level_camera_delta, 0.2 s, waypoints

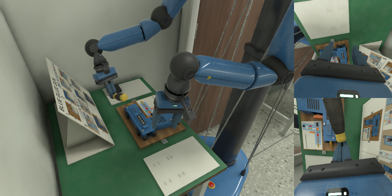R -162 530 689, 30 91 -30, -77 5 -63, 5. L 53 457 437, -18 98 4, -97 -17 -17, 59. Base. Camera 1432, -1 62 78, 100 1 0

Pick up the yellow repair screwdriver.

R536485474481490484495 L479475542502529516500 B500500500
